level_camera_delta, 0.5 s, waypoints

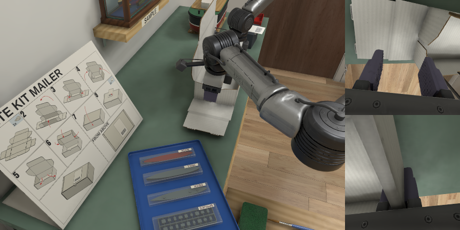R 242 598 1008, -4 100 2, 33 -1 95, 9. L 123 511 696, 0 96 28, 31 -27 91, 56. Base. Camera 1451, 0 66 75, 100 0 0

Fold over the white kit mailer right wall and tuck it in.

R500455500500500500499 L470511391547498489500 B500500500
